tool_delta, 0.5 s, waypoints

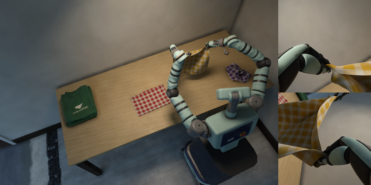R 436 1218 1106, -20 87 46, -95 -29 12, 0, tips 13 36 105, 19 41 105, 4 38 105. L 149 1134 1011, 0 90 43, 40 39 -83, 0, tips 10 -36 105, 18 -39 104, 3 -41 106. Base. Camera 2394, -8 86 50, 100 9 0

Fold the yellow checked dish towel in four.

R443500475494509500500t504534482i496478487m501490493 L484498526499500539500t507468482i496520488m502513492
